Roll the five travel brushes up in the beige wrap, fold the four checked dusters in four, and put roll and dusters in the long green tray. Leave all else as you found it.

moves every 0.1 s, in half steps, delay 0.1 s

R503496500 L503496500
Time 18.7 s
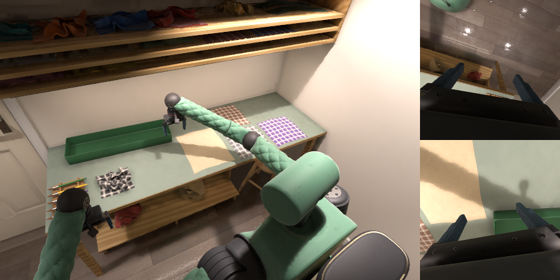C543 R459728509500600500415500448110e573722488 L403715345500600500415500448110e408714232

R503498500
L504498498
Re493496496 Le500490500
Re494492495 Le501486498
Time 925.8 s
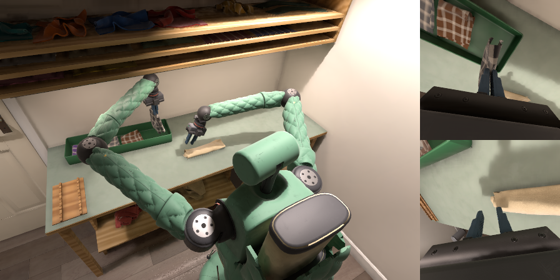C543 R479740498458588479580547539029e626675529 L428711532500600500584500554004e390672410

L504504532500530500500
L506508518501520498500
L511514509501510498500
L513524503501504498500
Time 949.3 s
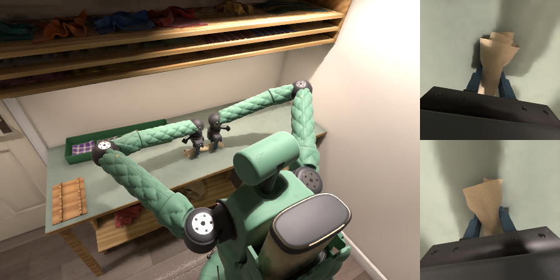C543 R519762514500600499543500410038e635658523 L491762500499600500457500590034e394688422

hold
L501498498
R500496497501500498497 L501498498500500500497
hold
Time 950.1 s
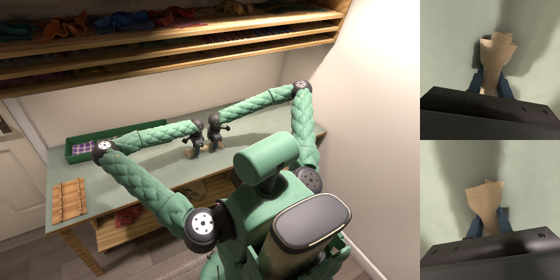C543 R519762514500600499543499410027e635658523 L491762500499600500457500590027e394688422

hold
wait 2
R501498498502500501497 L501498498500500500497
R501498498502500501496 L500498500500500500496
hold
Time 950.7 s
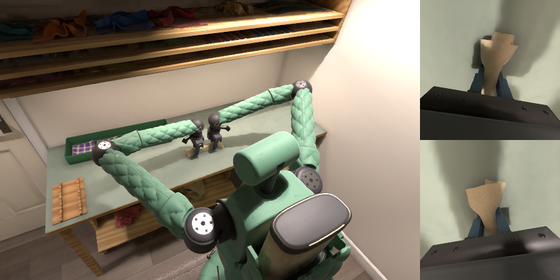C543 R519762514500600500543500410025e635658523 L491762500499600500457500590026e394688422

L500498497
hold
hold
hold
hold
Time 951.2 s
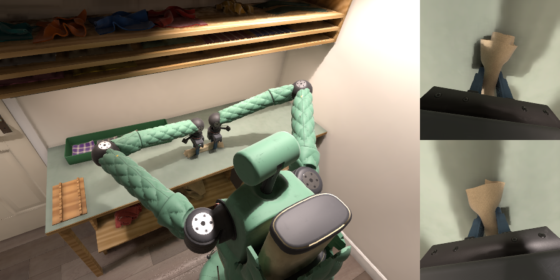C543 R519762514500600500543500410024e635658523 L491762500499600500457500590025e394688422

R500492500 L500492497
R500484500 L500486497
R500480497 L498480499
R500476497 L498476499
R500472497e491490498 L500474497
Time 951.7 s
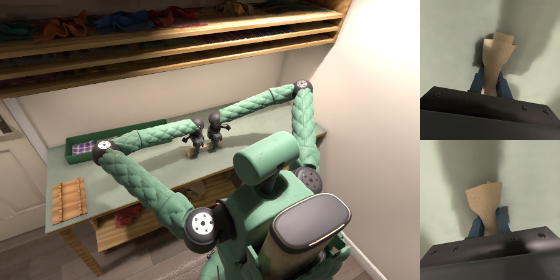C543 R519760514500600500543500410024e636657522 L491760500499600500456500590025e394687422

R500472497501500498497 L500472497
R496466499501500498508 L497466500
R493462499 L494462500
R492460501500500500508 L492460501e500486497
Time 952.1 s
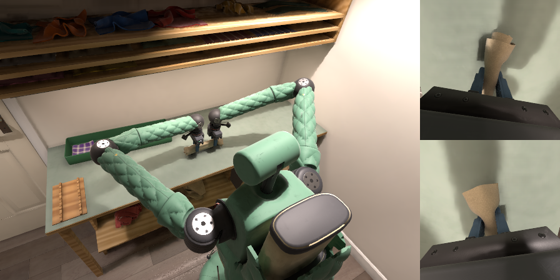C543 R518754514500600500543500410023e636654521 L491754500499600500456500590024e394685421

R492460501500500500508 L492460501e498486496
R493464499 L493464499e500488497
R493470499500498500508 L493470499500500500497
R496482499 L496482499500500500508
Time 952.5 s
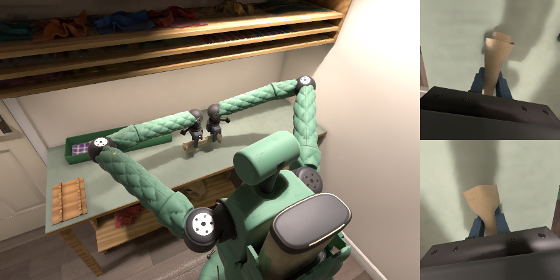C543 R517746515500600500543500410023e636650520 L489746501499600500457500590024e394680419

L498492499
L501496498501500498508
R500498497
L500498497
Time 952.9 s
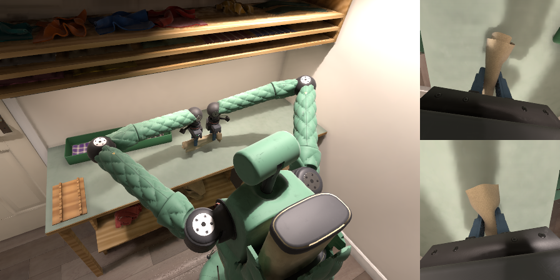C543 R516744515500600500544500410022e636650519 L488744501500600500457500590023e394679419

hold
hold
hold
hold
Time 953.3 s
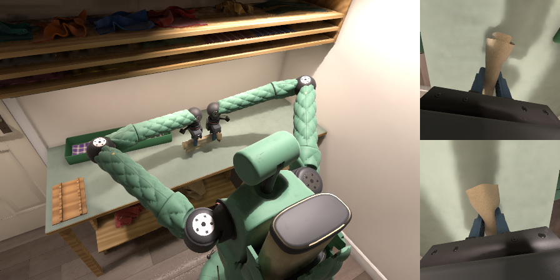C543 R516744515500600500544500410022e636650519 L488744501500600500457500590023e393680419

hold
hold
hold
hold
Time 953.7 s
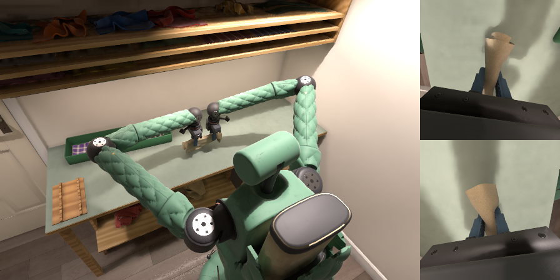C543 R516744515500600500544500410022e636650519 L488744501500600500457500590022e393680419

hold
hold
hold
R489480501 L490478499
R477462502500502500500 L477460502
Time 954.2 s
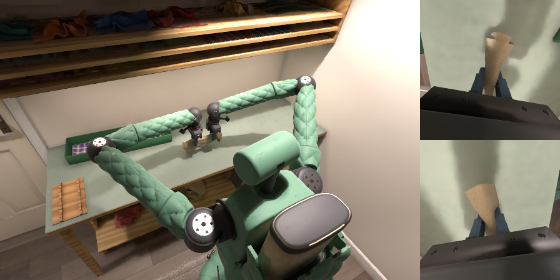C543 R516744515500600500544500410022e636650519 L488744501500600500457500590022e393680419

R469450500e467484498 L469450502
R465448501e463482497 L466450503
R462452502e459486499 L463452503500502500500
R461460503e456492502 L459460505
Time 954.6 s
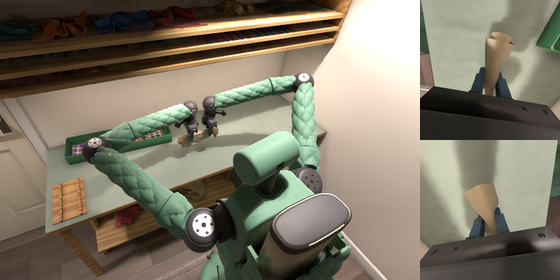C543 R509733516501600500543500410022e631645518 L481733502500600500457500590022e391676414

R454468505e451498505 L455468506
R448476505499502502500e442500506 L449476507
R442482503 L442482506500502500500
R436482503500502500500 L437482506
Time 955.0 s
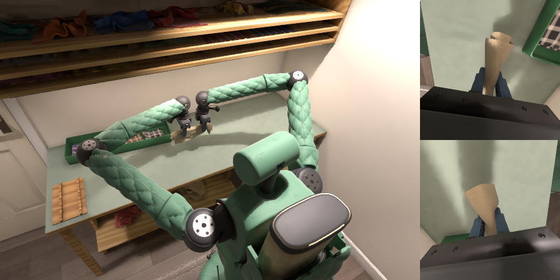C543 R498728517500600499542499409022e623642518 L471728504500600500457500590022e389674409

R432484505 L431484507502502501500e487504475
R428486507502502501500e422506502 L428486510502502501500e488504477
R428488507e421508500 L428486510500502500500e487508481
R427488508e418512501 L426488510500502500500
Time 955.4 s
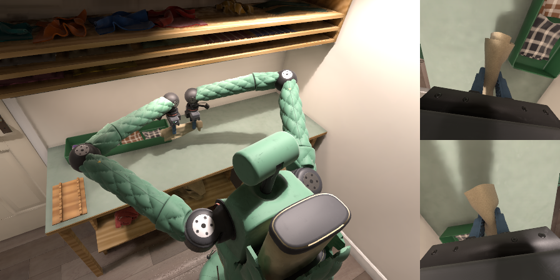C543 R483725519501600500541500409022e608642518 L455725506500600500459500591022e385674402

R427492508500502500500e419518499 L427492511
R431494510e420520498 L431492512502502501500
R436496511502502501500e426522497 L434494512
R441496510e432522497 L440494512
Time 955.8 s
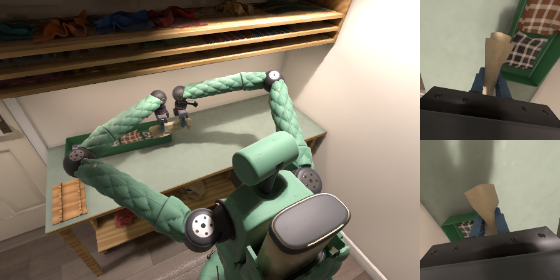C543 R466724522501600499540499408022e592642517 L438724509500600500460500592022e382675397

R466496505e453520499 L466496505500502500500
R492496501e477516502 L492496501
Re487512502
L506494500
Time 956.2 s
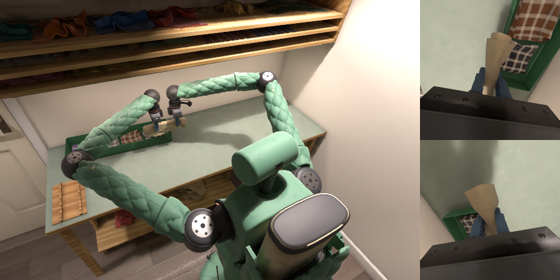C543 R460724523500600500539500408021e585644516 L431724511500600500461500592022e381676395

hold
hold
L503498500
R503498500
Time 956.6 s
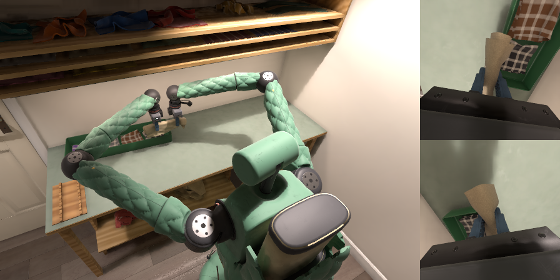C543 R460724523500600500540500408021e584643516 L431724510500600500461500592022e381676395

R503498500
hold
hold
R472498505 L474496506
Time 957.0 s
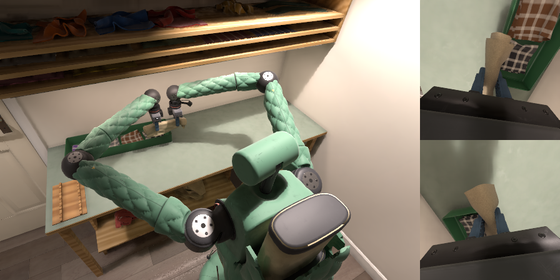C543 R460724523500600500540500408021e584644516 L432724511500600500461500592022e381676395

R441498510500502500500 L443496512
R427500511e415530488 L429500515500502500500
R430498514e418528485 L432500515
R437496515500502503500e425532486 L439496516
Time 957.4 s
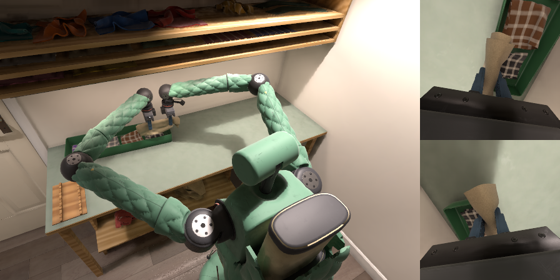C543 R447724526501600500539499408022e574646515 L419725514500600500462500592022e380677393

R441496513e425536486 L442494516502502501500
R444496516e426538484 L446496517
R449498517e426538484 L449498517
R456502518500502500500e432538484 L455500519500502500500
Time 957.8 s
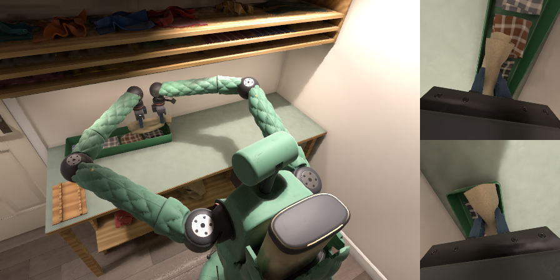C543 R434724530500600500538499407021e561650511 L406724518500600500462500593022e380678393

R460502519 L461500521
R463506521 L466506521
R466510521502500501500 L468510522
R469512518 L469512521
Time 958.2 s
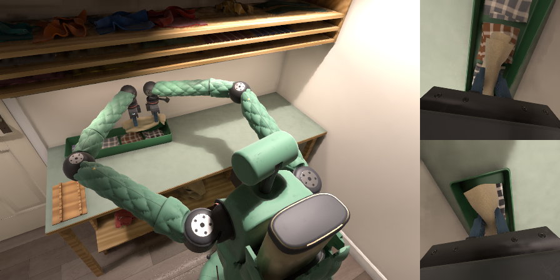C543 R425726534501600499537499407021e550655508 L396726522500600500463500593022e381679396

R472512518 L473512519e512510532
R476512516 L477510517
R484508513 L484506513502502501500
R492502506 L492502506
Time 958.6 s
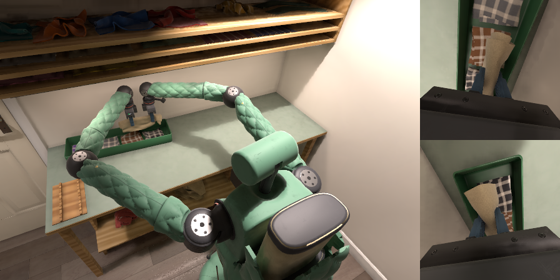C543 R418729538501600500537499407021e542661506 L390730527500600500463500593022e382680399

hold
R503496500
hold
hold
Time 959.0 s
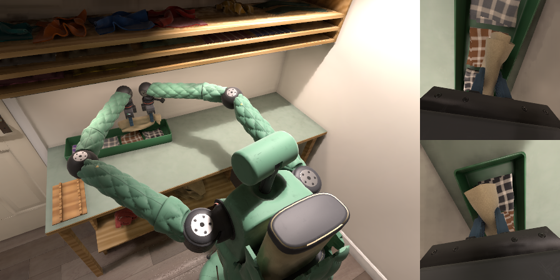C543 R418730539500600500537500407021e541662505 L389730527500600501463499593022e382681400

hold
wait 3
R503506503 L502506504
R500518506e471532491 L501518508
R499528510 L499528510
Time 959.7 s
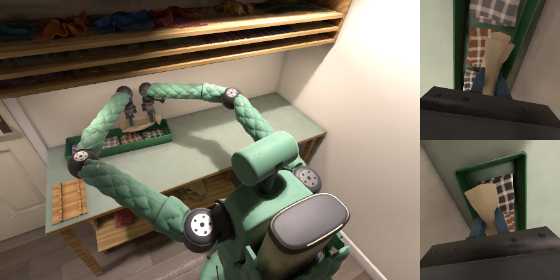C543 R418731540500600500537500407021e540663505 L389732528500600501464499593022e382681400

R497526510 L498526509
R499526507 L499524507
R502524504 L502524504
R503524500 L502522501
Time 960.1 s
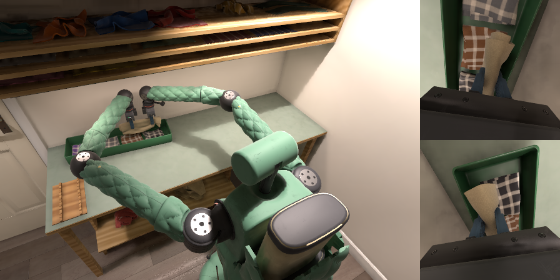C543 R417738542500600500537500407021e539667505 L388738530500600500464500593022e383684402

R503522500 L503520500
R503518500e475532492 L504518498
R503518497e477528490 L503518497
R504516495 L503516497
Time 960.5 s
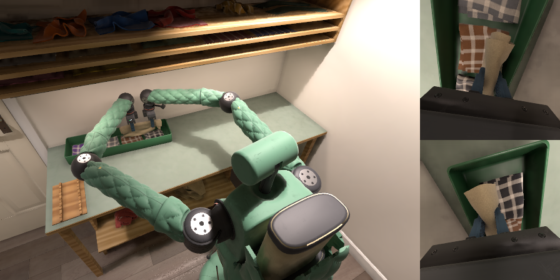C543 R417744542500600500537500407021e538670506 L388744530500600500463499593022e383687403

R505514494 L505514494e505512515
R506514490 L506512490
R507512485 L507510485
R510512482 L510512482
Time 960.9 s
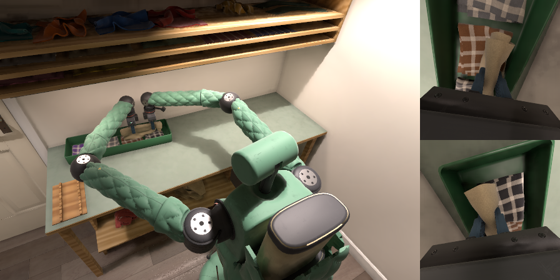C543 R417747541500600500537500407021e539671507 L388747529500600501464499593022e382688401

R510510482 L510510482
R510512482 L510510482
R510512482 L510510482
R510512482 L510510482
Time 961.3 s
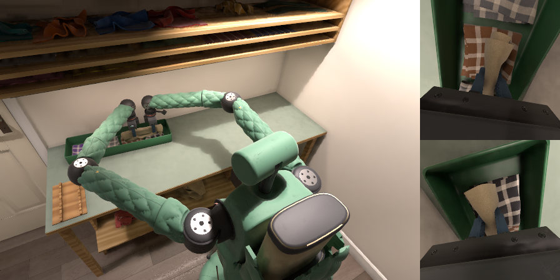C543 R419751537500600500537500407021e541671508 L390751525500600501464499593022e380690398

R509510484500500500508 L509510484
R506504490
hold
L504496498
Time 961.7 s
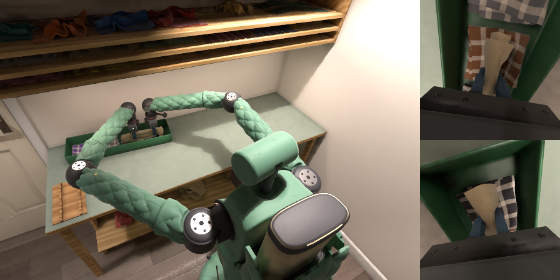C543 R420753534500600500537500407021e542671509 L391753523500600501464499593022e379691396

hold
hold
hold
hold
R504502495e481516492 L504502495
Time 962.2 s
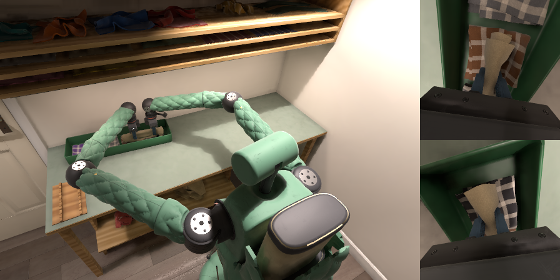C543 R420753534501600500537500407021e542671509 L391753522500600501464499593022e379691395

R506508490 L506508490
R506512490 L506512490
R505512491 L505510491
R505510491 L505508491
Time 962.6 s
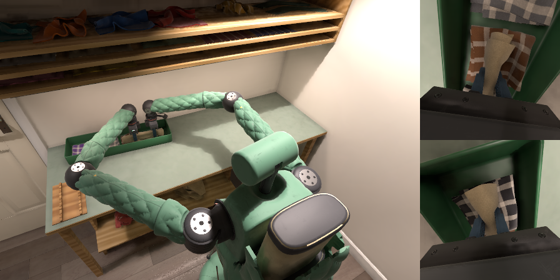C543 R420756532501600500537500407021e543671509 L392756521500600501464499593022e378692394

R505506494 L505506494
R504502495 L504502495
hold
hold
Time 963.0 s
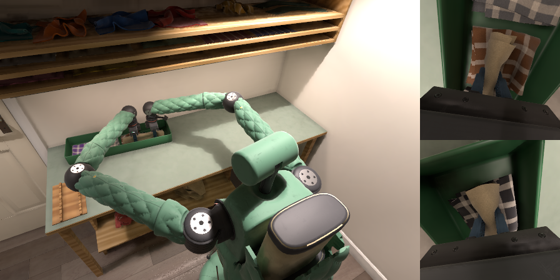C543 R421758531500600500537500407021e543671510 L392758520500600501464499593022e378693393

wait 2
L503496500
R502498501500500500514 L502496501500500500514
R502498501500500500506 L502496501500500500505e507504519
R502496501500500500513 L502498501500500500512e507504519
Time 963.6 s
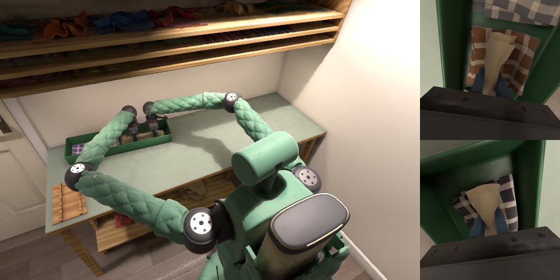C543 R421758532501600500537500407021e543672509 L392758520500600500463500593022e378693393

L502496501
R502496501500500500514 L502496501500500500514
R503496503
R503496503502500501507 L502496501500500500507
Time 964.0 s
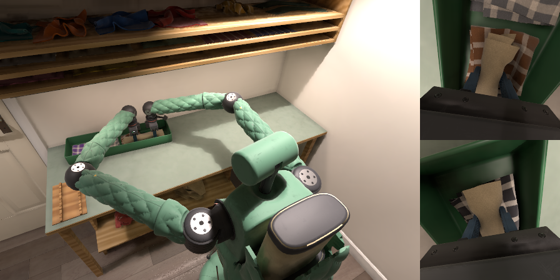C543 R420758532501600500537499407041e542672509 L392758521500600500463500593041e378692394

R502496501 L502496501
R502496501500500500507 L502496501499500502507
L502496501
R502496501500500500507 L502496501500500500507
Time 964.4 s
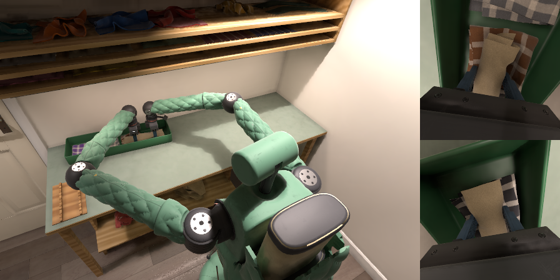C543 R420758533501600500537500407055e542672509 L392758521500600500463500593055e379692395

R502496501 L502496501
hold
hold
hold
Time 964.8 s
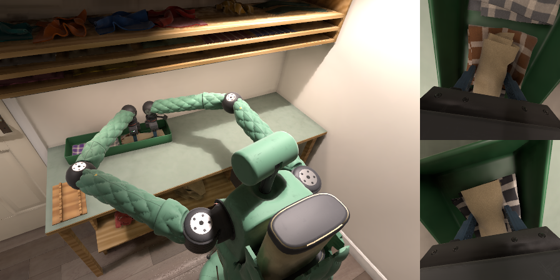C543 R420758533501600500537500407062e542672509 L392758521500600500463500593062e379692395

hold
hold
L501494498
hold
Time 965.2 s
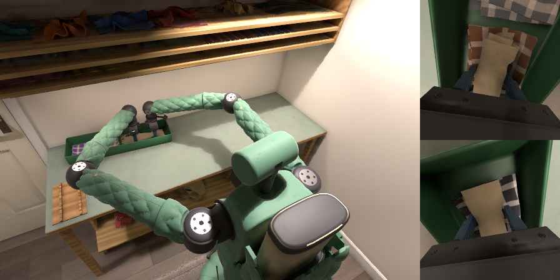C543 R420758533501600500537500407062e542672509 L392758521500600500463500593062e379692395

hold
L504496498
hold
R503496500499500502506 L503496500502500501506
R502496501 L502496501
R500496503500502500508 L500494503500500500512
